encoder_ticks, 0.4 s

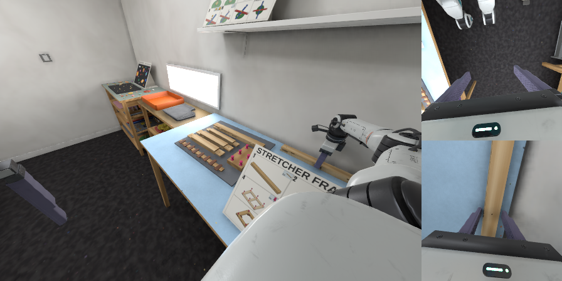R joints 119 106 -127 41 -93 69 -58, 109 -858 830, 0 -17 -98, -5 -98 17, 59. L joints 111 31 -88 99 -70 100 -110, 426 113 1087, 0 0 -100, 0 100 0, 128. Torso joints 366. Base. Head -45 35. Camera 132 -62 1352, 58 -58 -57, -71 -71 0
3399,3257,604,2517,985,2838,1385,59,3307,2401,1051,3176,1248,3183,798,128,366,0,0,2048,1537,2446

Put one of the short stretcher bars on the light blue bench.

3287,3304,804,2659,914,2925,1443,55,3307,2401,1051,3176,1248,3183,798,128,366,0,0,2048,1537,2446
